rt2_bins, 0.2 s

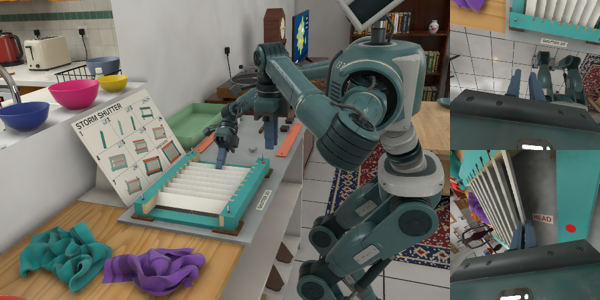R 489 105 56, 0 71 -70, 0 -70 -71, 4. L 255 330 253, 0 0 -100, -8 -100 0, 18. Base. Camera 38 1203 616, 33 -86 -39, -94 -34 -5

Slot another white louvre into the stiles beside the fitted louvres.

0 128 128 128 128 129 128 214 128 128 128 128 128 128 214 128 128 128
